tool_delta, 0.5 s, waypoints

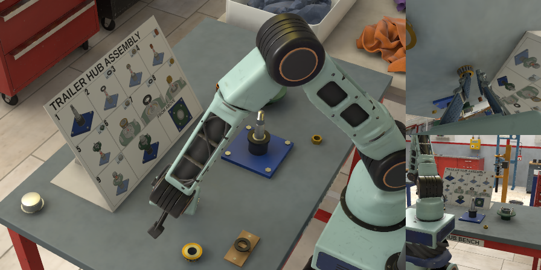R -56 1042 912, 0 76 65, -97 -16 18, 19. Base. Camera 1076, 0 68 73, 100 0 0

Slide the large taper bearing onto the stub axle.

R500500500500500500481
